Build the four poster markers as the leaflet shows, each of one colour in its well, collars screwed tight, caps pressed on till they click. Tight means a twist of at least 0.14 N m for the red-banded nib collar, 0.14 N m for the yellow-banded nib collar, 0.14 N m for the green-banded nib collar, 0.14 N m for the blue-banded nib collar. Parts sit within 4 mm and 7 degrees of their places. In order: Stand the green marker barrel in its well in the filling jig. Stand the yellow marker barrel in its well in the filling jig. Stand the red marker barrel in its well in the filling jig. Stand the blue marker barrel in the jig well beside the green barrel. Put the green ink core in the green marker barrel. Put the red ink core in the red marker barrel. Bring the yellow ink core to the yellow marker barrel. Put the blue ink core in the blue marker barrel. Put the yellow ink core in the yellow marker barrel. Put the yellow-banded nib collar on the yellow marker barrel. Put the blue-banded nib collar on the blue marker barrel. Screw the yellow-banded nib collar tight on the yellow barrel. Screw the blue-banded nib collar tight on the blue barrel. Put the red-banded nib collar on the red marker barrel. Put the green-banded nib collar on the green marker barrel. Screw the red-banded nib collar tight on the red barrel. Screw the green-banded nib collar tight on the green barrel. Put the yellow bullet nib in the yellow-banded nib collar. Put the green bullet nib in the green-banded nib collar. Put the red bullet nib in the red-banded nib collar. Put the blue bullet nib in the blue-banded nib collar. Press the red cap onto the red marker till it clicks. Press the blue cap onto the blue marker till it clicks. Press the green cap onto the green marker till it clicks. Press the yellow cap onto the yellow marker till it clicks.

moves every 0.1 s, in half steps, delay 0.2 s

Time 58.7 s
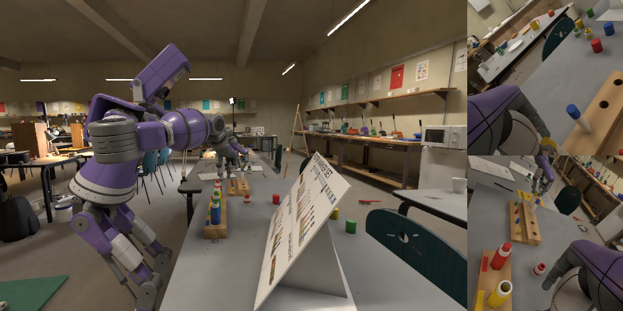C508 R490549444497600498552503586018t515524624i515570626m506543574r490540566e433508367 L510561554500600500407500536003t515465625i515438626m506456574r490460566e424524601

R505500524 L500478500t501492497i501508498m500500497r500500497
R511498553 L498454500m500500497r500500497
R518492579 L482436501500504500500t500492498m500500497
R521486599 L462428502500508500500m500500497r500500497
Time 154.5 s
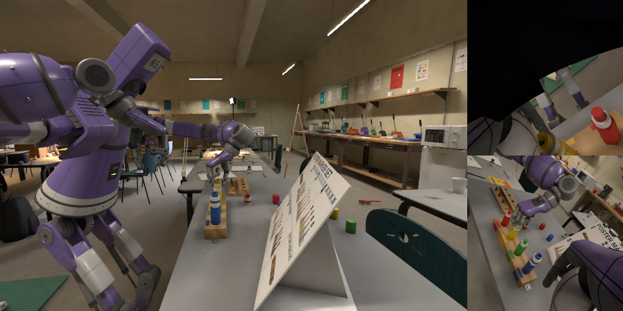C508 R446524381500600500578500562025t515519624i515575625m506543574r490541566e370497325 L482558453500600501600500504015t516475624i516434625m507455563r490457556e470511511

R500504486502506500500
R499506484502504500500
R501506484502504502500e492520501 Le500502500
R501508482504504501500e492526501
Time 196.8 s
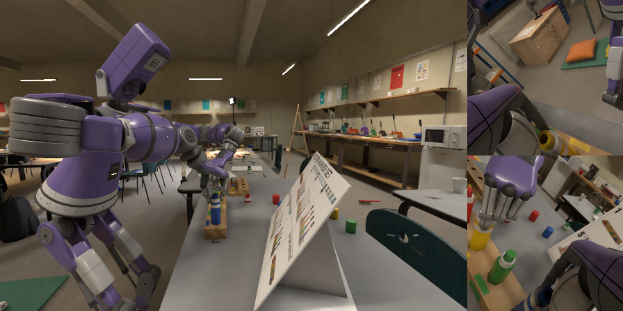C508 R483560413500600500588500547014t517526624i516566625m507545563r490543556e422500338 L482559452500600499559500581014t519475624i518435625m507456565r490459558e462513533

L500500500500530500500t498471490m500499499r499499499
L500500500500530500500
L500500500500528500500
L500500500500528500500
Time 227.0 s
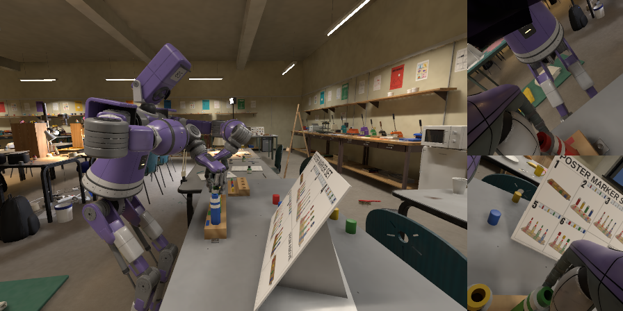C508 R482559432499600501589501454015t515525624i515565625m507544563r490543556e421507378 L481559472500600499600500494014t516474624i515434625m507455563r490458556e480505535

Rt501508498i501492498 L500500500t500492498i501508498
R500500500500498500500t500499500i499500500r500499500 Lt501500500i500499500r500501500
R500500500500470500500i500501500r500499500 L500500500500472500500t500501500r500501500e502496526
R498500500500428500500t500499500i500502500 L500500500500430500500t500502500i500499500
R498500500500404500500t500498500i500502500 L500500502500404500500t500502500i500499500
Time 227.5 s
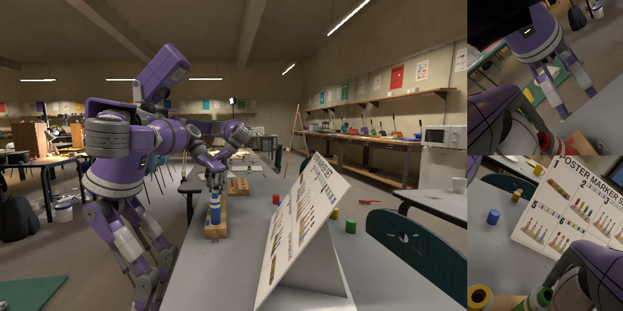C508 R483559432499600500589501454016t515524624i515566626m507544563r490543556e421507379 L481559472500600499600500494016t516475624i515433626m507455563r490457556e480505535

R498500500500402500500t500497500i500503500 L500500502500402500500t500503500i500497500e497498592
R500500498502404500500t500496500i500506500m500499504r500499504 L502500500500406500500t499504500i500494500m500501505r500501504
R500500498502408500500t500498500m500499507r500498506e474484492 L500498500498412502500t499502500i500496500m500501506r500502506
R500500498502412500500i500503500m499499507r500498506 L500500500496414503500t499501500m500500506r500502506
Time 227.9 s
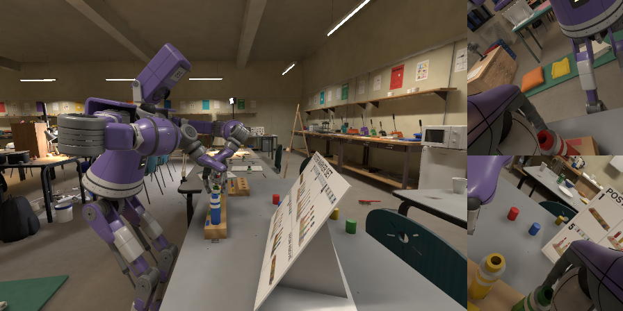C508 R482559433499600499599502513020t515522624i515569626m507544563r490542556e408504373 L481559472501600501585499552020t516478624i515430626m507455563r490458556e480505551

R502498500502416500500m499500506r500499505 L500500502498418500500m499500506r500501505e487468559
R502498500504420499500m500500504r500500504 L500500500498422500500m499500505r500500504e490446540
R502498500504420499500m500500502 L500500500500422500500
R500500500502422500500m500500502 L498500500500426500500e493468519
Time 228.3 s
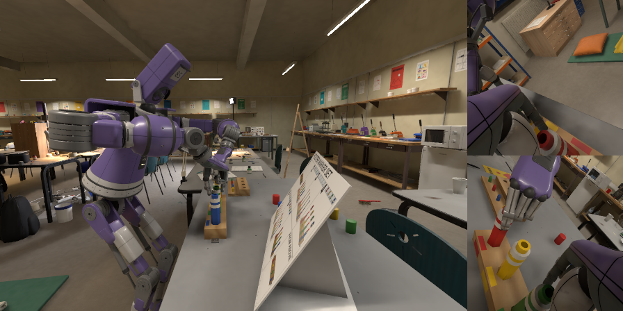C508 R482559432499600499571502571024t514519624i515574626m506543571r490540563e406502373 L481559472500600501538499593024t515480624i515426626m506456571r490460563e478501565

R500500500500424500500r500500501 L496500501498428500500m500500501r500500501e495514517
R500502500500424500500 L498500500498426500500e497556509
R502500502500412500500 L500500500500412500500e501576492
R502500500500398500500 L502500500500398500500
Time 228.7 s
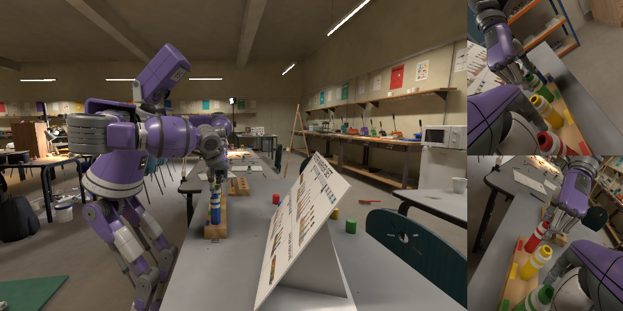C508 R482559432499600500520500598024t514519624i515574626m506543574r490540566e416504376 L481559472500600501483499599024t515480624i515426626m506457574r490460566e477495569

R502500500500392500500e584500553 L504498497500394498500
R500502500498388500500t500503500i500496500e581490558 L502500498500390498500t500497500i500504500
R500500500498390498500t500505500i500493500 L500500500500390500500t500495500i500506500
R500500500498400500500i500493500e558492553 L500500500502400500500t500495500i500506500e510512399
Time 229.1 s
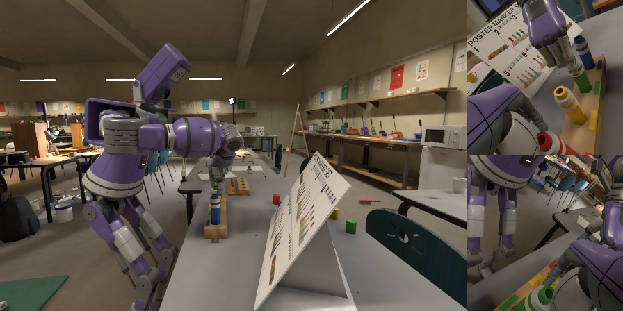C508 R482559433500600501450499587024t514519624i515575626m506543574r490540566e432506385 L481559473499600500423500564024t515480624i515426626m506457574r490460566e478507563

R500502500498436500500t500504500i500493499 L498500500504438499500t500496500i500506500
Rt500504500i500493499 Lt500496500i500507500
Rt501500500i500497500 Lt500497499i500505498
R502500500498508500500t501506498i502492498m500501499r500500499 L500502500502508500500t501490498i501511497m500500498r500499498
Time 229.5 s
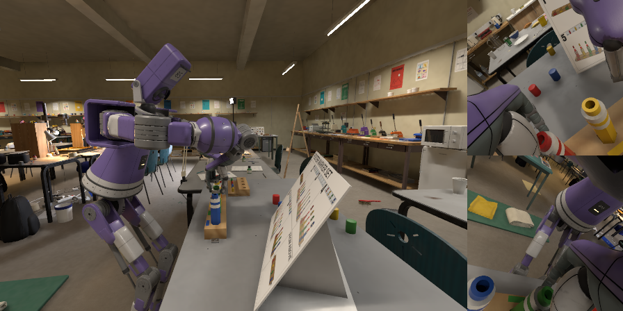C508 R482559433499600502406499535017t515524624i515568626m506543574r490540566e444504395 L481558472500600499400500501016t515476624i515432626m506457574r490460566e480510545

R502500498498546500500t501513497i502485496m500500497r500500497 L500502500500544500500t501483496i502516495m500500497r500500497
R500502498498586500500t501517495i503482494m500500497e454502457 L500500500500584500500t502482495m500500497r500500497e497474582
R498500500498604500500t501517496m500500497r500500497 L498500500500602500500t502481495i503517495m500500497r500500497
R500500500500608500500t502518496m500500497r500500497 L500500502500604500500m500500497r500500497
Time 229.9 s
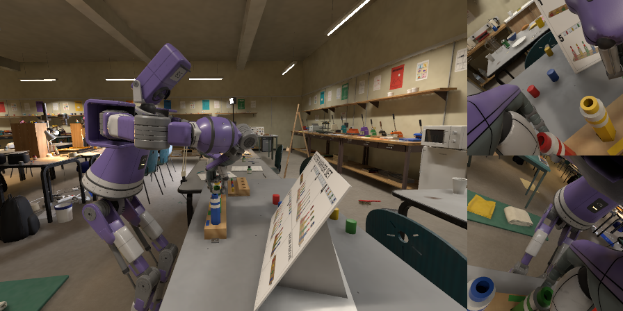C508 R483559433499600500412499547015t515525624i515566625m506543573r490540565e442505393 L481559472500600500401500514015t515475624i515434625m506456572r490459564e480510548

R502500498500608498500m500500497e418496443 L500500502500606500500t501482495m500500497r500500497e481476580
R500500498500604498500m500500497r500500497 L500500500500602500500m500500497r500500497
R500500498502594500500 L500500500498592502500
R500500498502586500500t504517495m500500497r500501497 L502500502498584502500m500500497r500499497
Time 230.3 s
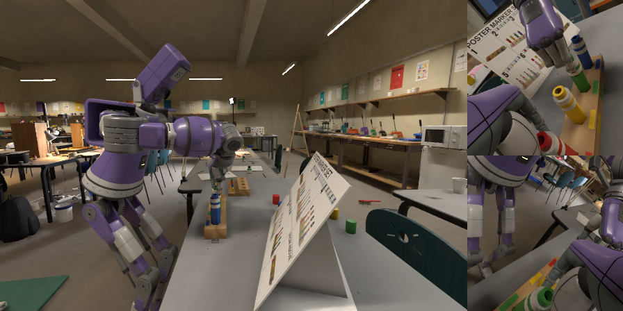C508 R483559433499600499471501596014t514525624i516566625m506543569r490540561e427504382 L481559473500600501439499579014t516474624i516434626m506456569r490460560e477504566

R500500498502584498500e437486474 L502500500498580500500
R500500500500584498500m500500497r500501498 L502500500498580500500m500500497
R498500500500584500500 L502500500498582502500t500483495m500499498r500499499e509512470
R498500500500584500500 L502500500500582502500
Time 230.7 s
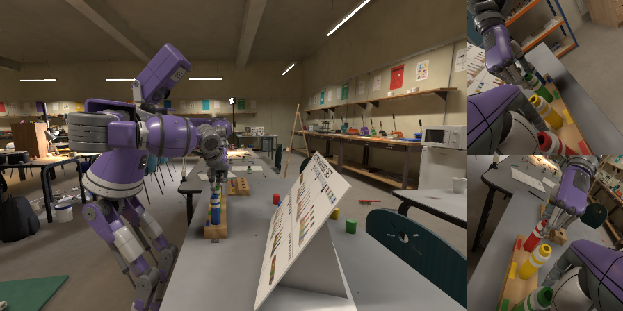C508 R483559432499600499536501593014t515525624i516566625m507543565r490541558e413502375 L481559473501600501498499600014t516474624i516434626m506456565r490459557e476501570

R500500500500582498500i502483495m500501499r500501499 L502500498500580500500
R500500500500582498500 L500500498500580500500
R498500502500590498500e509526505 L500500498500590500500e514510423
R500500502500598498500 L500500498500598502500
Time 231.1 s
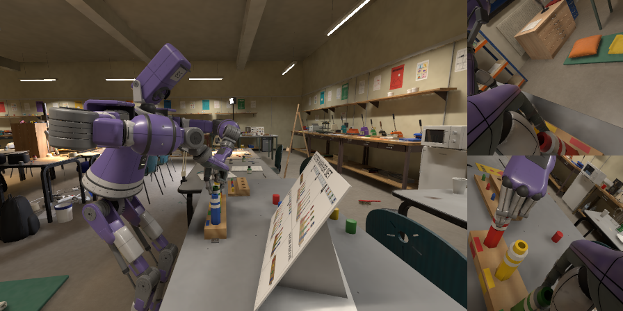C508 R482559432498600499583502555014t515525624i516566625m507544563r490542556e406501373 L481559473501600500555499584014t516474624i516434626m506455563r490458556e479505562

R502500500500606498500 L500500498502604500500
R502500500500606498500 L500500500502604500500e499492399
R500498502498576498500 L500500500502574500500
R500498500498532500500 L500500498502532500500
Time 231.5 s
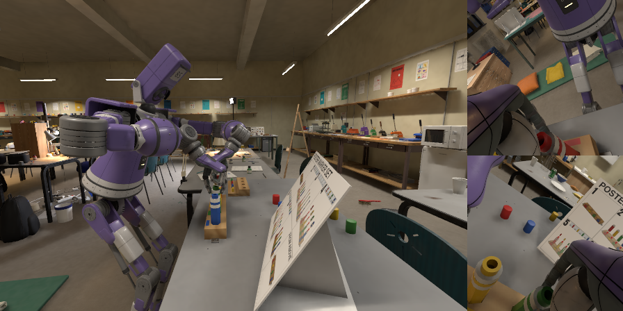C508 R482559432499600501599501486015t515525624i516566625m507544563r490542556e412506375 L481559472501600499596500527014t516474624i516434626m506455563r490458556e481507544

hold
R500498500498500500500
hold
Rt502515496i502485495r500501500 Lt500484496i501516495r500499500
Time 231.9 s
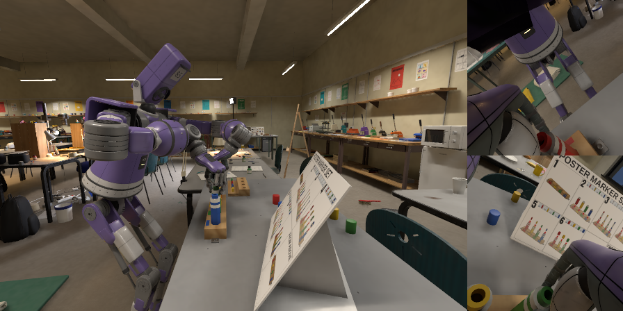C508 R482559432500600501589501454015t515525624i516566625m507544563r490542556e421508379 L481559472500600500600500494014t516474624i516434626m506455563r490458556e480506534

Rt501507499i501493499 Lt500493498i500507498
R500500500500498500500t500499500i500501500r500499500 L500500500500498500500t500501500i501500500r500501500
R500500500500468500500r500499500 L500500500500468500500i501499500r500501500
R500502500500424502500t500499500i500501500 L500500500500426500500t500501500i501499500e504504570
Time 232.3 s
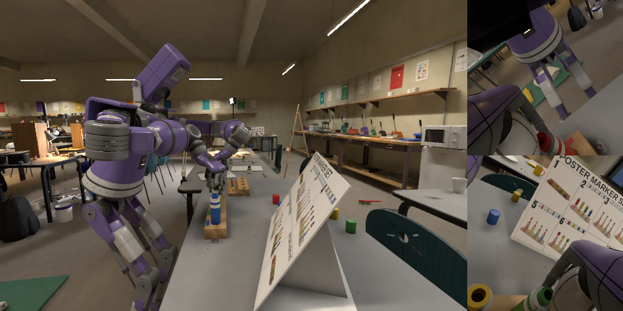C508 R483559432500600500589500454015t515525624i516566625m507544563r490543556e421508379 L481559472500600500600500494015t516474624i515433625m506455563r490457556e480506534

R498500500500402500500t500498500i500502500 L500500502500406500500t500502500i500498500
R498500498502402500500t500496500i500504500e435476476 L500498502498404500500t500504500i500497500e495498594
R498500498502406500500t500496500i500506500m500499505r500499504 L500498500498406500500t500505500i499494500m500501505r500501504
R500498500504412499500t500498500m500500506r500499505 L500500502498414500500t500502500i499496500m500502507r500502506
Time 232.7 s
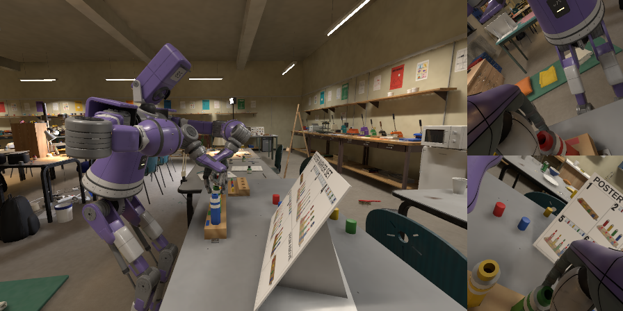C508 R482559432499600499600501498019t515523624i515569626m507544563r490542556e411506374 L481559472501600501593499538019t515477624i516431626m506455563r490458556e481506546

R502500498502414500500i500502500m500500506r500500506 L500500502498416500500m500501507r500501507e487482569
R502500498502416500500m500500506r500499506 L500500500498418500500m500500506r500500505e487466559
R502498500504418499500 L500500500498420500500r500500504e490450538
R502498502502420500500m500500503r500499503 L500500500498422500500
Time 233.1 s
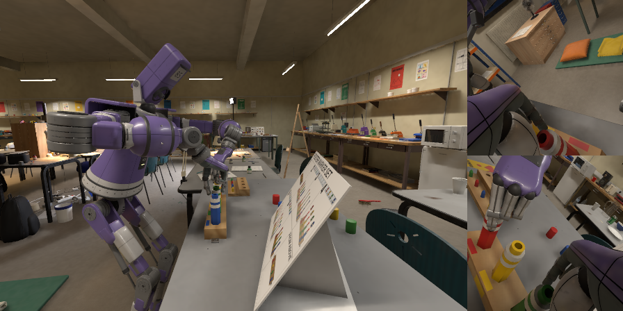C508 R482559432499600499580502561025t515520624i515574626m507544569r490541561e405503373 L481559473501600501550499587024t515480624i515426626m506457570r490460562e478504563

R500500502500422500500 L498500500498426502500e493480519
R500502500500422500500m500500501 L496500501498426502500m500500501e495528517
R502500500502422500500 L498500500500422500500e497566505
R500500500500408500500 L500500500500408500500e501574484
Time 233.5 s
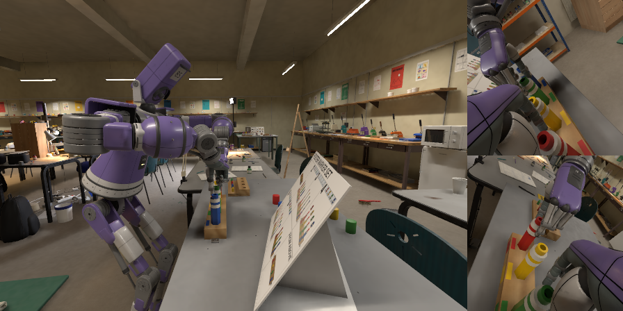C508 R482559432499600500531501595024t515520624i515574626m507544573r490540566e413505375 L481559473500600501493499600024t515480624i515426626m506457573r490460566e477496569

R500500500500396500500e581502545 L504500497500398498500
R502502500500390500500e586494555 L502500498500392498500
R502502500498390500500t500504500i500495500 L502500498500392498500t500497500i500505500
R500500500498392498500t500505500i500494500e570492557 L500502500500394500500t500495500i500506500e512524399
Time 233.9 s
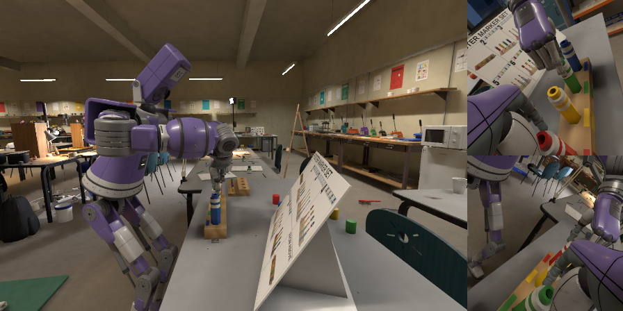C508 R482559432500600501464499593024t515520624i515574626m507544574r490540566e428506382 L481559473499600500434499575023t515480624i515426626m506457574r490460566e477508566

R500500500498406498500i500494500e555480548 L498500500502406500500i500507499e509496405
R500500500496446501500t500504500i500494499 L498500500504446499500t500496500i500507499e506478438
R500500500496482501500t500504500i500493499e512484512 L500500500504482499500t500496500i500506500e504476475
Rt500501500i500496499 Lt500496499i500505499
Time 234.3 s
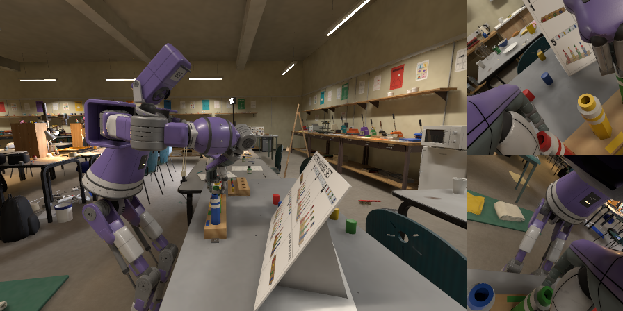C508 R482559433500600502409499541018t515524624i515569626m507544574r490540566e443504394 L481559472500600498400500508017t515476624i515431626m506457574r490460566e480511547

R502500500500514498500t500508498i501491498m500500499r500500499 L500500502502514500500t501489497i502510497m500500498r500500497e504478512
R502502498500554500500t501515496i502485496m500500497r500500497 L500502500500554500500t501483495i502516494m500500497
R500500498500592500500t501517495i502483495 L500500500500588500500i502516495m500500497r500500497
R500500500500606500500t502517496i503482495m500500497r500500497 L498500502500602500500t501483496m500500497r500500497
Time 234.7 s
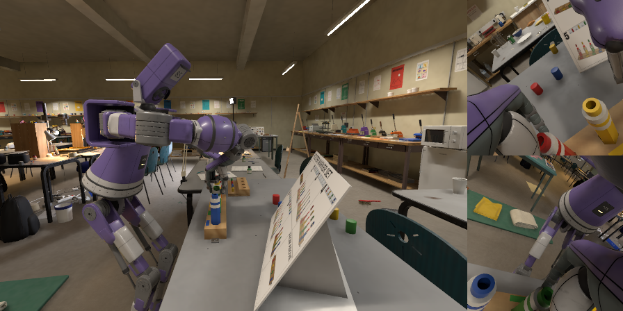C508 R483559433500600500407500537016t515524624i515567625m507544574r490540566e444502395 L481559472500600500400500504015t515475624i515433625m506457574r490460565e481507545

R500500500500608500500m500500497r500500497 L500500502500604500500m500500497
R500500498500608500500m500500497e420494446 L500500502500606500500m500500497r500500497
R500500498500602500500m500500497r500500497 L500500502500600500500
R500500498502592500500 L502500502498590500500t499484496i503516496m500500497r500499497
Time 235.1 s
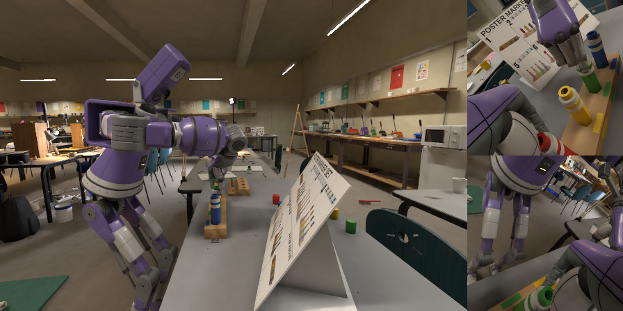C508 R482559433499600500455500590014t514526624i516566625m507544570r490540562e431504384 L481559472500600501426500568014t517474624i515434625m506457569r490460561e478504563

R500500498502586498500t503517495m500500497r500501497 L504500499498584502500
R500500498500582498500 L504500499500578502500i503517495m500500497r500499498
R500500498500584500500m500500497r500501498e448484482 L504500499500580500500e507508481
R500500500500584500500 L502500500498582500500m500499498r500499499
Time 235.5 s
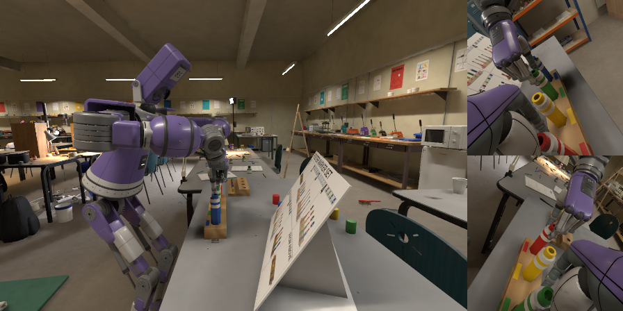C508 R482559433499600500524500597014t514526624i516566626m507544566r490541558e415503376 L481559473500600501487499599013t517474624i516434625m506457566r490459558e476499570

R500500500500582500500 L502500498498582500500
R498500500500584500500m500501499r500502499 L500502498500582502500e513524445
R498500500500582498500e494512499 L500502498500582502500
R500500502500588498500e513530506 L500500498500588500500
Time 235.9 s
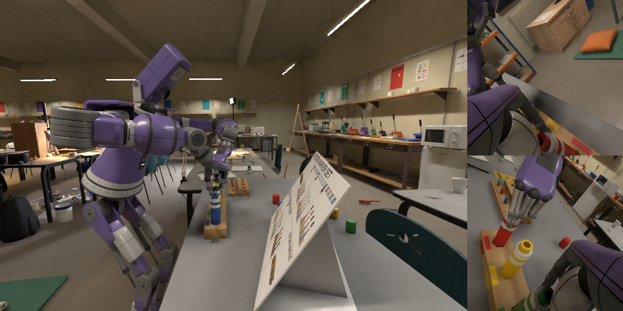C508 R482559432498600500576501565014t515526624i516566626m507544563r490541556e406500373 L481559473501600500545500589014t517474624i516434625m506456563r490458556e478503564

R502500500500596498500 L500500498500594500500
R502500500498604498500 L500502498502602500500
R500500500498604500500 L500502498502602500500e500496401
R500498502498572500500 L500500500502570500500
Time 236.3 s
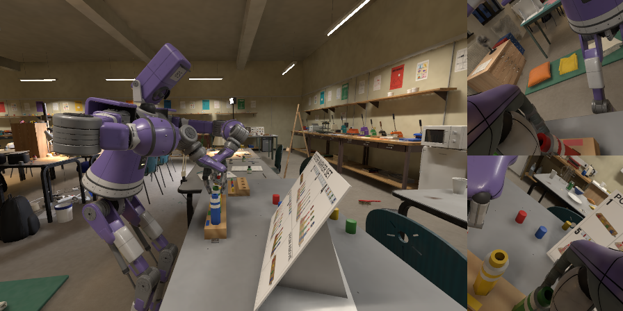C508 R482559432499600501600501504015t515526624i516566626m507545563r490543556e409505374 L481559473501600499590500543014t517474624i516434625m506456563r490458556e480506548

R500498502498530498500 L500500500502530500500
Lt498486496i501515496m500499499r500499499
Lt498491498i501509498
Rt503515497i501485496 Lt498495499i501506499
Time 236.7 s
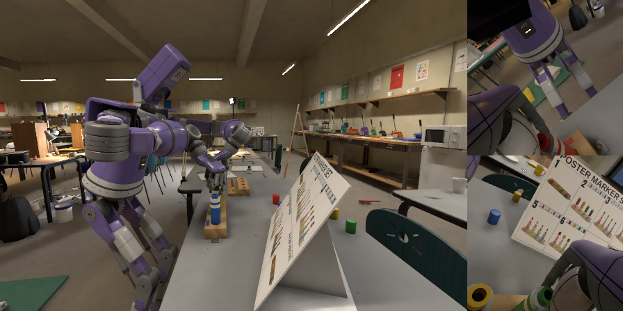C508 R483559432500600501588500453015t515526624i516566626m507545563r490543556e421509379 L481559473500600500600500494014t517474624i516434625m506456563r490458556e480505535

Rt501506499i500494499 Lt500498499i501503499
R500500500500496502500t500499500i501500500 L500500500500496500500t501500500i500501500m500501501r500501501
R500500500500462502500t500499500i501501500 L500500500500464500500t500501500i500499500
R500500500500422500500t500498500i501501500 L500500500500422500500t500501500i500499500e504502572
